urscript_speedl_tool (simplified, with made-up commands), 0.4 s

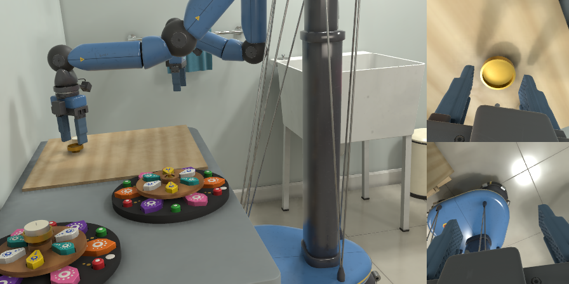R -153 328 1831, 0 100 0, 14 0 99, 94. L -417 358 1266, 0 100 0, -85 0 53, 57. Base. Camera 1207, -2 30 95, 100 6 0

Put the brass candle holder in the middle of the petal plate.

right: speedl(in_tool([0.000, 0.000, 0.000, 0.00, 0.00, 0.00]), a=5)
right: rq_move(0)
left: speedl(in_tool([0.003, 0.001, 0.031, 0.00, 0.00, 0.00]), a=5)
left: rq_move(102)
set_base([0.000, 0.000, 0.000])
